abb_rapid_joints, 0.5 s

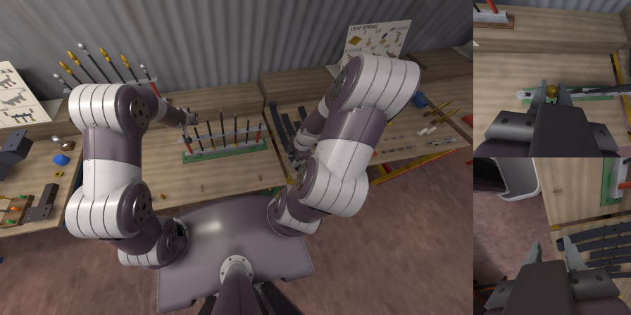R joints 30 3 33 122 -1 22 -119, 289 -322 275, -1 0 -100, 100 -2 -1, 46. L joints -11 16 33 98 5 -7 -6, 563 94 327, 64 -11 -76, -19 -98 -1, 24. Torso joints 768. Base. Camera 7 -14 906, 47 -9 -87, -19 -98 0
T_ROB_R: MoveAbsJ [30.1,3.5,32.5,122.0,-0.5,22.4,-118.6], vmax, fine, tool0;
T_ROB_R: g_MoveTo 45.9;
T_ROB_L: MoveAbsJ [-10.9,15.9,32.8,97.7,5.5,-7.2,-5.9], vmax, fine, tool0;
T_ROB_L: g_MoveTo 23.6;
Set_torso [767.7];
Set_base [0.0,0.0,0.0];

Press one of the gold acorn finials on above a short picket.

T_ROB_L: MoveAbsJ [-11.2,16.7,32.7,97.3,6.4,-7.6,-6.6], vmax, fine, tool0;
T_ROB_L: g_MoveTo 0.8;
Set_base [-0.2,0.0,0.0];
